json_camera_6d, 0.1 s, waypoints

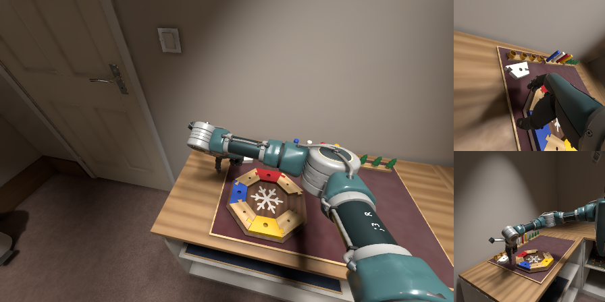R 7 55 684, 0 73 68, 82 -39 42, 74, tips 15 2 124, 23 91 126, 7 91 125, -10 41 66, -21 39 59. Base. Camera 607, 0 -72 -70
{"arm": {"position": [0.007, 0.055, 0.684], "rotation": [-0.571, -0.563, 0.598, 0.821, -0.389, 0.418], "gripper": 0.074, "thumb": [0.015, 0.002, 0.124], "index": [0.023, 0.091, 0.126], "middle": [0.007, 0.091, 0.125], "ring": [-0.010, 0.041, 0.066], "little": [-0.021, 0.039, 0.059]}, "base": [0.000, 0.000, 0.000]}

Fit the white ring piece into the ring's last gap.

{"arm": {"position": [0.051, 0.029, 0.709], "rotation": [-0.910, -0.171, 0.377, 0.404, -0.564, 0.721], "gripper": 0.074, "thumb": [0.015, 0.002, 0.124], "index": [0.024, 0.092, 0.125], "middle": [0.007, 0.092, 0.125], "ring": [-0.010, 0.040, 0.066], "little": [-0.021, 0.039, 0.059]}, "base": [0.000, 0.000, 0.000]}
